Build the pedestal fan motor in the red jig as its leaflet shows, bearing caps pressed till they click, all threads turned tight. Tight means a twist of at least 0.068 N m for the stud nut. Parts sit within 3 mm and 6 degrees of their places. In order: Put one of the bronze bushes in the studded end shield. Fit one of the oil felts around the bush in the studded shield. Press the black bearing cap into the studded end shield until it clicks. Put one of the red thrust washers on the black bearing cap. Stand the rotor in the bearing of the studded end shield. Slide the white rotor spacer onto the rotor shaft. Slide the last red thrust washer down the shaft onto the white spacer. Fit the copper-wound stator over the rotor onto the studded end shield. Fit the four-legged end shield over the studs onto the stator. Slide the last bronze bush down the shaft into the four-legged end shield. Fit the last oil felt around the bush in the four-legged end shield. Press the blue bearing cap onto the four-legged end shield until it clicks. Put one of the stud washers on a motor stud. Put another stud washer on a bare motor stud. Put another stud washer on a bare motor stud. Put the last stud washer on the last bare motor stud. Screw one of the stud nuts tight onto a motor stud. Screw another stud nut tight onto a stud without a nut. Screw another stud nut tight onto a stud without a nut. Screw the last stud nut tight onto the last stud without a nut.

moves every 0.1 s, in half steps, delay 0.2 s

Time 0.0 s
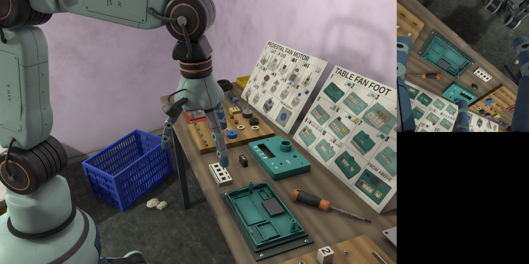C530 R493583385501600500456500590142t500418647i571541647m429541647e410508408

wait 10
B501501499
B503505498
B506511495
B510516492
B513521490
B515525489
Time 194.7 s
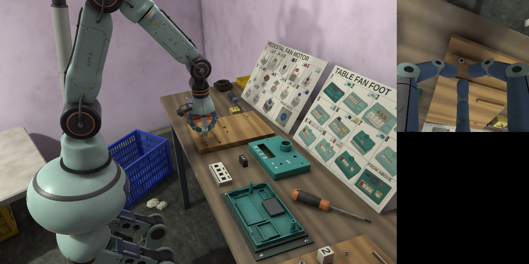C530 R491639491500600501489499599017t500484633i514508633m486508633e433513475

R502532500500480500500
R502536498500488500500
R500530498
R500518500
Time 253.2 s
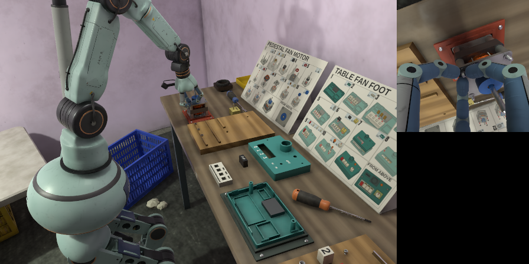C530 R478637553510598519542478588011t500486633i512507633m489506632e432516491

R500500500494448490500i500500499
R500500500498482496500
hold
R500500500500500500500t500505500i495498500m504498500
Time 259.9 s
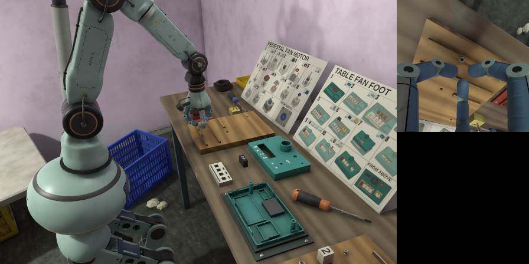C530 R488639503500600500475500597017t500484632i514508633m486508633e433514478

R502536500
R500522500
R500510500
hold
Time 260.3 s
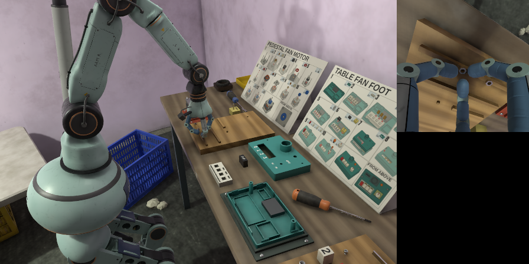C530 R488648503501600500475500597017t500484632i514508633m486508633e439517481

hold
Rt500505500i495497500m504498500
hold
Rt500505500m504497500
Rt500504500i495497500m505497500
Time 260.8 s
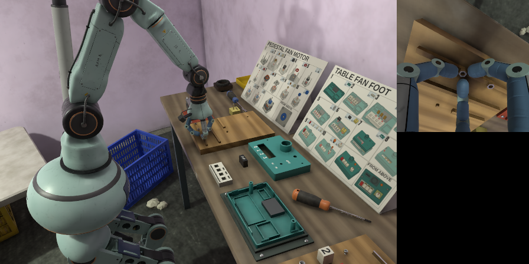C530 R488649503501600500475500597013t500486632i512507633m487507633e440518481

Rt500504500i495497500
Rt500500499i499499499m501500499
Rt500502498i496498496m504498496
Rt500503497i495497495m505497495
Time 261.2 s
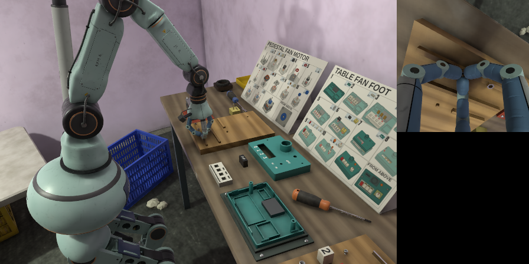C530 R488649503501600500475500597005t500490633i509505634m490505634e440518481

Rm504497497
hold
Rm505497497
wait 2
R500494500
R500482500
R500466502500498500500
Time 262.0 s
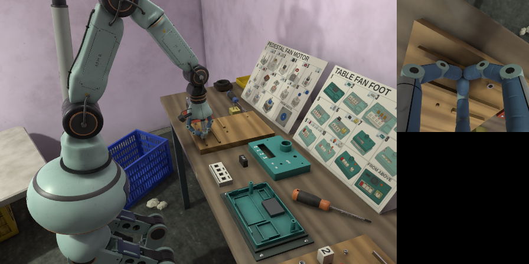C530 R488649503501600500475500597005t500490632i508505632m491505632e439517481

R500454508500496500500
R500448532500488500500
R501446558500482500500
R501450576498478500500
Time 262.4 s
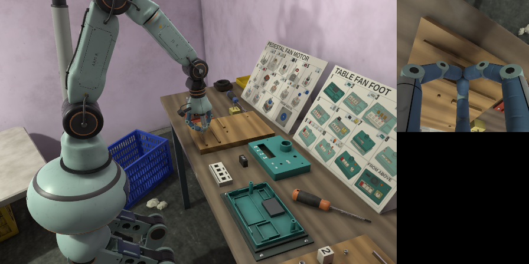C530 R488641505501600500472500596005t500490632i508505632m491505633e433514480

R501454588500476502500
R501460592500476502500
R501464594500476500500
R501470596502476500500
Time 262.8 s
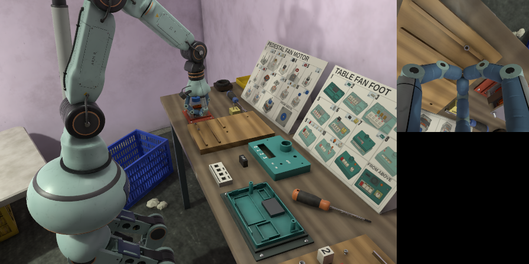C530 R488630522501600500456501590004t500490632i508505632m491505633e432515484

R503474598502474500500
R503478598500474500500
R501482598500476500500
R501488602502476500500
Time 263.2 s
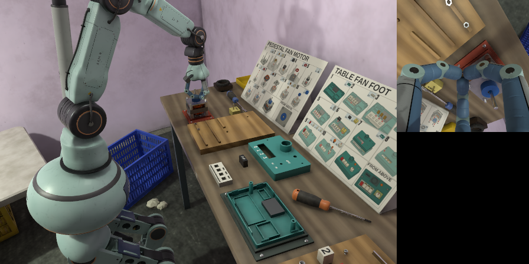C530 R489624543501600499440501580004t500490632i508505632m491505633e435518492

R501498598502476500500
R501512588502478500500
R501524574502482500500
R501528546502486500500
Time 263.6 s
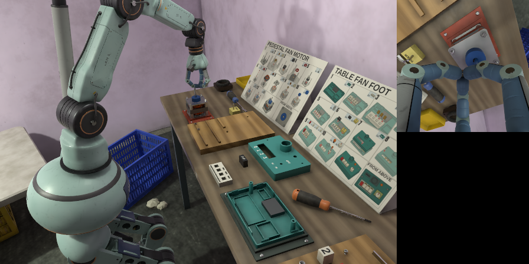C530 R489621563501600499428501569004t500490632i508505632m491505633e438524501

R500526518502490500500m504496497
R500516504
hold
hold
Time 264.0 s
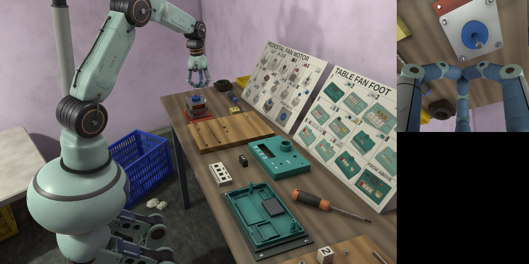C530 R489627574501600500420501561004t500490632i508505632m491505633e441530509

hold
R502514500500502500500
R504526500
R502530500502502500500
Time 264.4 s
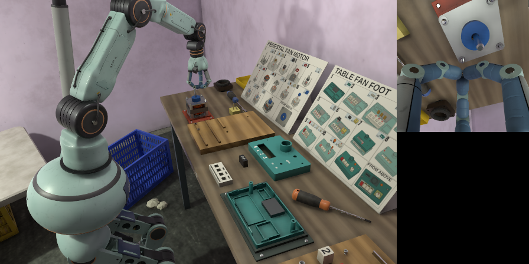C530 R489628574501600500420501560004t500489632i508505632m491505633e441530509

R500524498502502500500
R500514498
hold
hold
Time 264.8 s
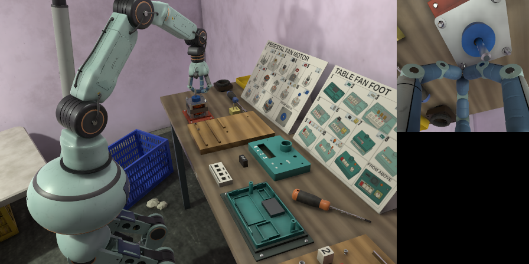C530 R489634573501600501421500562004t500489632i508505632m491505633e443532511

hold
R500502500
hold
R500504500
R500506500
R500508500
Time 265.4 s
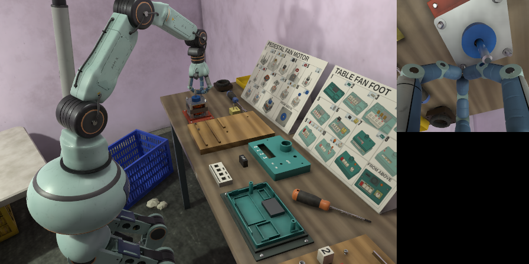C530 R489634574501600501421500562004t500489632i508505632m491505633e443532511

R500506500
R500508500
R500510500
R500500500t500504497i496498498
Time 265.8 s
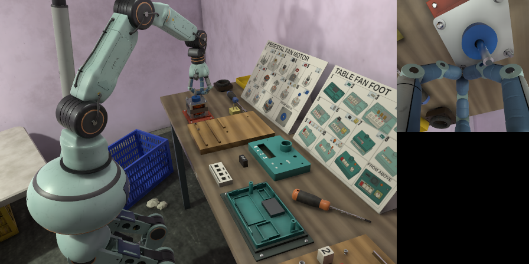C530 R489635574501600501421500562005t500489632i508504632m490505632e443532511

hold
hold
hold
hold
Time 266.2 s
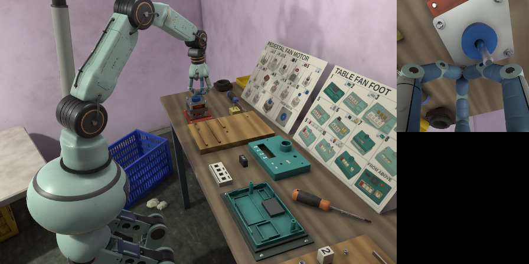C530 R489635574501600501421500562005t500489632i508504632m490504632e443532511

hold
hold
R502502500
R500502502
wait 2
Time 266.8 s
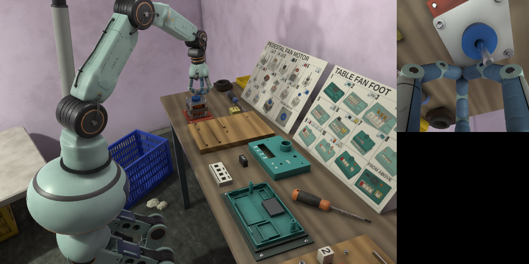C530 R489635574501600501421500562005t500489632i509504632m490504632e443533511

R500502500
hold
R500502498
Rt500505496i497497498
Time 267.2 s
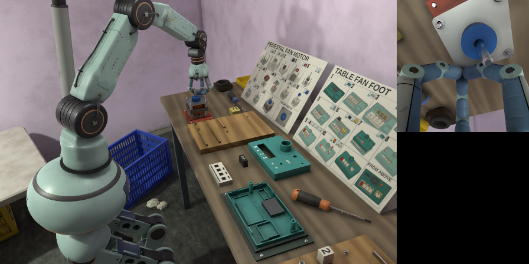C530 R489635574501600501421500562005t500489632i509504632m490504632e443533511

hold
R502500500
hold
R502500500
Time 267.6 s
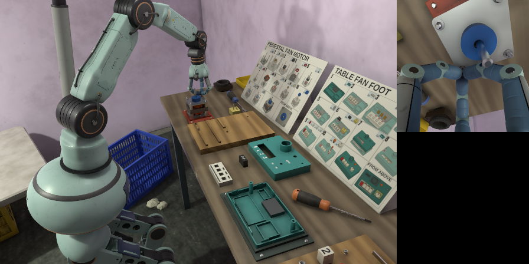C530 R489635574501600501421500562005t500489632i509505632m490504632e443533511

hold
hold
hold
R500500500
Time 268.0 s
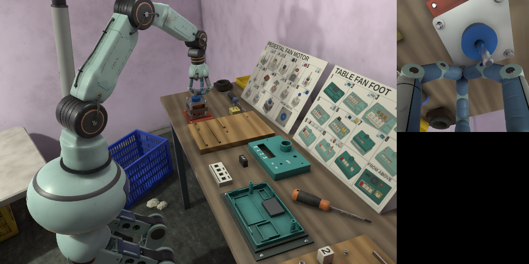C530 R489635574501600501421500562005t500490632i509505633m490505633e443533511

hold
hold
R500502500
R500504500
R500504500
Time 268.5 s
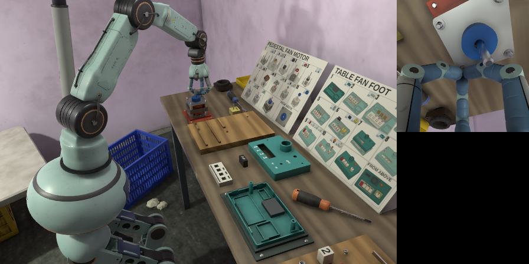C530 R489635574501600501421500562004t500490631i509505633m490504633e443533511

R500504500
Rt500503498m505497496
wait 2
R502502500500502500500t500505497i492495495m508496494
R502502502500512500500t500507496i490494493m510495492
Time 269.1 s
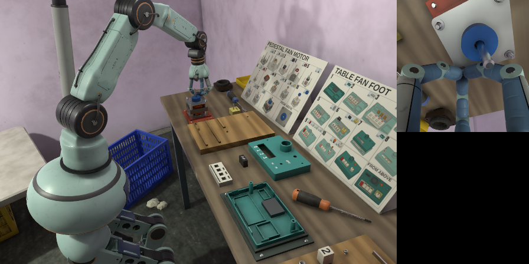C530 R489636574501600501421500562005t500490631i509505633m490504633e443533511

R502502502500548500500i490494492
R502502502500584500500
R502502502500600500500
R502502502500596500500t500505497i492495494m508496494
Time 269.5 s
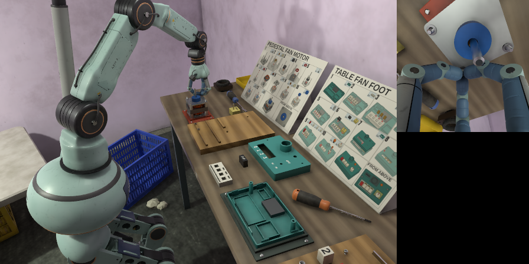C530 R489636573501600501447500585004t500490631i509505633m491505633e443533511

R502502502500560500500t500502499i497498498m503498498
R502502502500510500500t500499500i501501500m499501500
R502502502500454500500t500497500i502502500m498502500
R502502502500412500500
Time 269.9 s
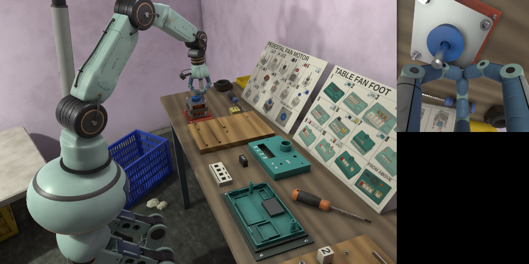C530 R489636574501600500488500599005t500490632i510505633m491504633e443533512

R500500500500392500500t500499500m498501500
R500500500500398500500t500504501i499500500m504498500
R500500500500440500500i499500500
R500500500500490500500t500504501
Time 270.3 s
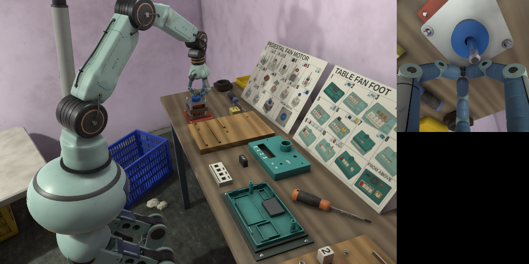C530 R489636574501600501424500565008t500489632i511506633m489506633e443533512

R500500500500546500500t500500499i499499499m501500499
R500502500500590500500t500503497i495496496m505497496
R498502500500608500500i494496496
R500500500500602500500i495498497m504498497
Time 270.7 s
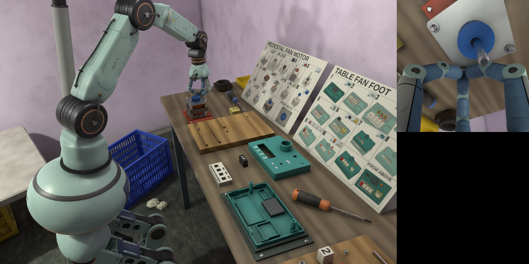C530 R490636574501600500436500577006t500490633i511506633m491505633e443533512

R500500500500562500500t500501499i499499499m502500499
R500500500500508500500t500499500i501501500m499501500
R500500502500452500500t500497500i503502500m498502500
R500500500500410500500
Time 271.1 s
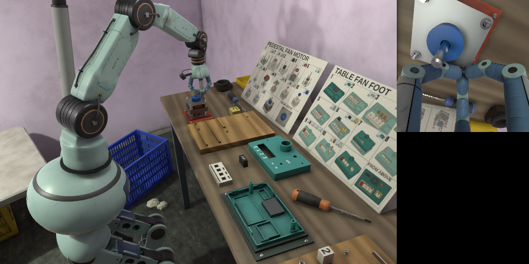C530 R489636574501600500488500599006t500490633i511506633m491505633e443533512

R500500500500394500500i501500500m498502500
R500500500500398500500t500505500i496498500m504497500
R500500500500440500500m504497500
R500500500500492500500t500505500i496498500m504497500
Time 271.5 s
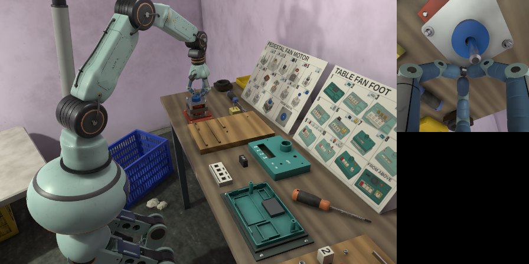C530 R489636574501600501430500572011t500487633i513507633m489507633e443533512

R500502500500548500500t500501499i499499499m501499499
R500502500500590500500t500504496i495497495m506497495
R498502500500606500500m505497495
R498502500500602500500t500503498i496498497m504498497
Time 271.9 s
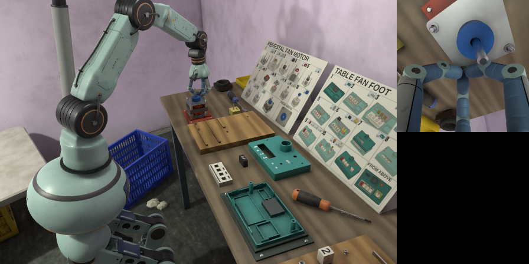C530 R490636574501600501445500583005t500490633i511506633m492505633e443533512

R500502500500562500500t500501500i499500500m501499500
R500502502500510500500t500499501i501501501m498500501
R500502502500454500500t500496501i503502501m496501501
R500502500500410502500
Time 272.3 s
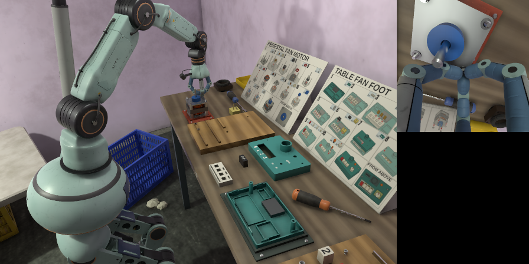C530 R489636574501600500489500599005t500490633i511505632m492505633e443533512

R500502500500392502500i501501500
R500500500500398500500t500506499i495498499m505497499
R500498500500438498500t500506499
R500498500500490500500t500506499i495498500
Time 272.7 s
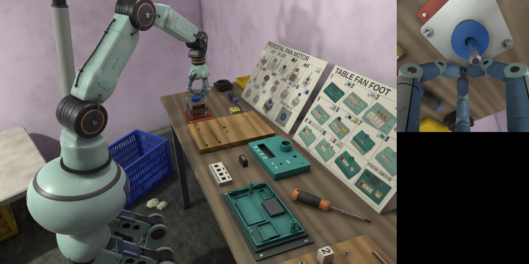C530 R489636574500600500431500572011t500487633i513507633m489506634e444533512

R500500500500548500500t500501498i498499498m503499497
R500502500500590500500t500504497i495497496m506497495
R500502500500608500500i495497495
R500502500500602500500t500503498i496498497m504498497
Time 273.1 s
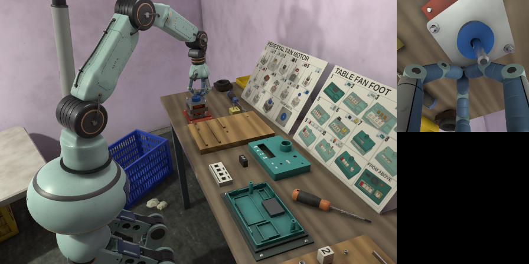C530 R489636574500600500436500577005t500490633i511506633m491505634e443533512

R500502502500560500500t500501499i499499499m502499499
R500502502500512500500t500499500i501501500m499501500
R500502502500454500500t500497500i503502500m497502500
R500500500500410500500t500497500
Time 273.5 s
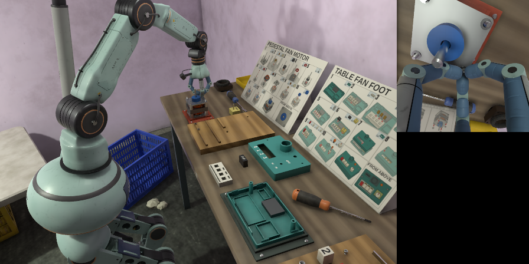C530 R489636574500600500487500599005t500490633i511505633m491504633e443533512

R500500500500392500500t500497500i501501500
R500500500500400500500t500506500i495498500m505497500
R500500500500440500500t500506500i495498500
R500500500500490500500i495497500
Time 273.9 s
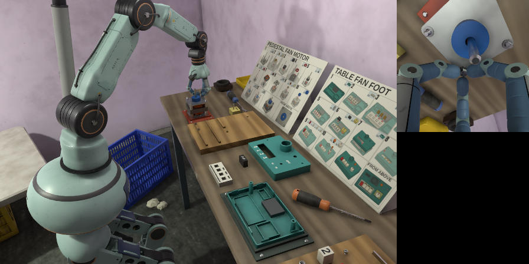C530 R489636574500600500425500566010t500488633i512507633m489506633e443533512

R500502500500546500500t500502498i497498498m503498497
R500502500500590500500t500504496i495496495m506497494
R500502500500610500500i494497495
R498502500500602500500t500503498i495498497m504498497
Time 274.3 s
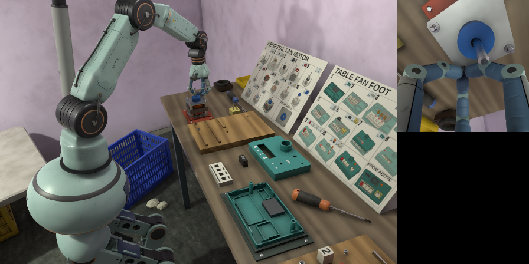C530 R489636574500600501436500577005t500490634i511506634m491505634e443533512

R498502500500560500500t500501500i498500500m501499500
R500502502500510500500t500499501i501501501m499500501
R500502502500454500500t500497500i503502500m497502500
R500502502500410500500t500496500i503503500m496502500
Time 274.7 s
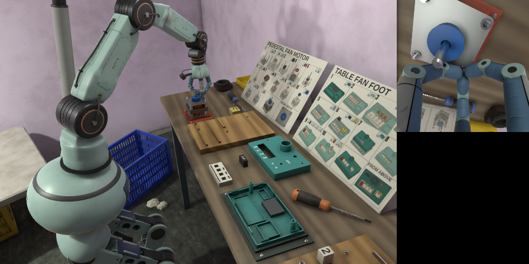C530 R489636574501600500487500599006t500490634i511505634m491505634e443533512

R500502500500390500500i502502500
R500500500500398500500t500506499i494498499m505497499
R500500500500440500500t500506499i494497499m505497499
R500500500500490500500t500506499m505497499
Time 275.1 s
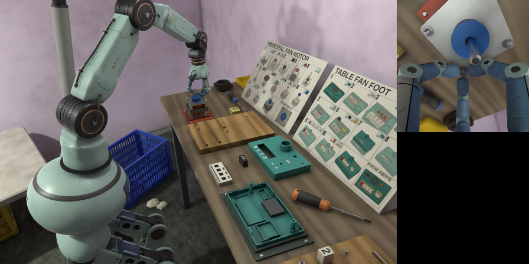C530 R489636574500600501425500566011t500487634i513507634m489506633e443533512

R500500500500548500500t500501499i498499499m501499499
R500502500500590500500t500504497i494496496m505497496
R500502500500608500500
R500502500500602500500i495497496
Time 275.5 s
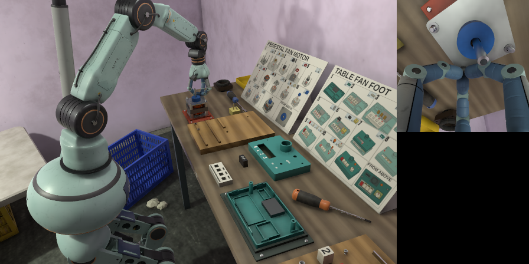C530 R489636574500600501436500577004t500491633i510506634m492505633e443533512

R500502500500564500500t500504497i494497496m505497496
R500502502500524500500t500505497i493497495m506497496
Rt500505496i493496495m507497495
Rt500506496i492496494m508496494
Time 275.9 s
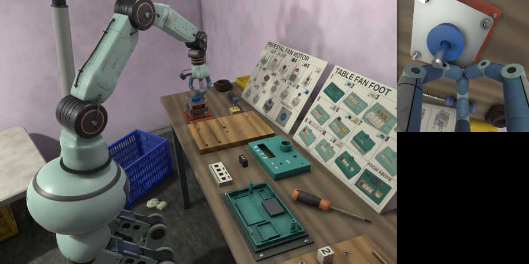C530 R489636574501600501491500600004t500491633i510506633m492504633e443533512

Rt500505497i494497496m506497496
R500502502500496500500t500502499i498499499m502499499
R500502502500486500500t500499500i501501500m499501500
R500502502500450500500t500497500i503502500m497502500
R500502502500412500500t500496500
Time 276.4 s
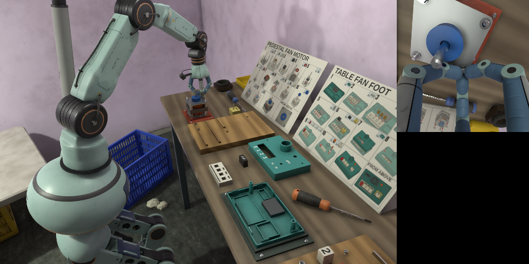C530 R489636574501600501486500599005t500490633i510506633m492504633e443533512

R500502500500394500500i502501500
R500500500500396500500t500505500i495497500m505498500
R500498500500440500500m505498500
R500500500500490500500m505498500
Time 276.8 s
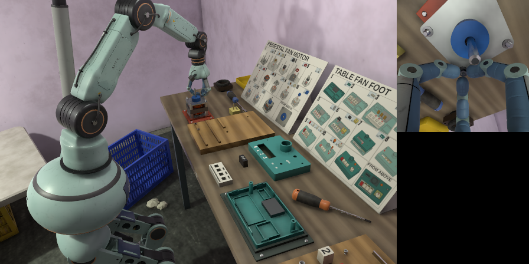C530 R489637574500600501431500572011t500487633i513507633m489506633e443533512

R500502500500546500500t500502498i497498497m503499498
R500502500500590500500t500504496i494497494m505497495
R500502500500608500500
R500502500500602500500t500503498i495498497m504498497
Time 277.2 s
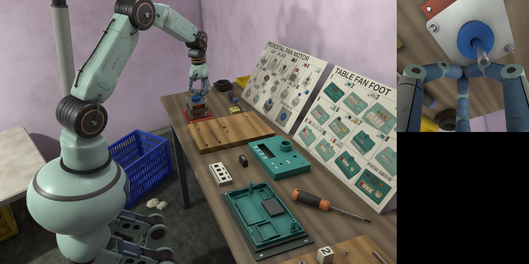C530 R489636574501600501436500577005t500490634i511506634m492505634e443533512

R500500502500562500500t500501500i499499500m502499500
R500500502500510500500t500499501i501500501m499501501
R500502502500454502500t500497500i503502500m497502500
R500502500500410502500t500496500i504502500m496503500
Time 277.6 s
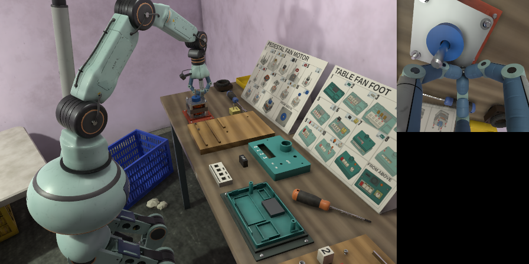C530 R489636574501600501488499599005t500490634i510505633m492504633e443533512

R500502500500394500500i502501500m497502500
R500500500500400498500t500506499i495497499m505497499
R500500500500440500500t500507499i495497499m505497499
R500500500500490500500i495497499m505497499
